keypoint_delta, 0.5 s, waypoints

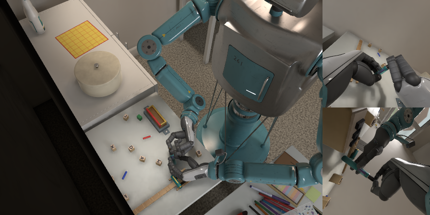R 10 912 411, -83 6 -56, 52 -28 -81, 0, tips 16 38 107, 19 53 108, 7 44 64. L 32 974 408, -64 23 73, 70 -20 68, 8, tips 13 -40 122, 25 -61 126, 7 -64 126. Base. Camera 1020, -1 84 55, 100 2 0

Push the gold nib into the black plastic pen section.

R499506501501503500501503500t504519487i504483487m500501499 L499501501496504495507501506t502478490i498512496m499515494 B500499500
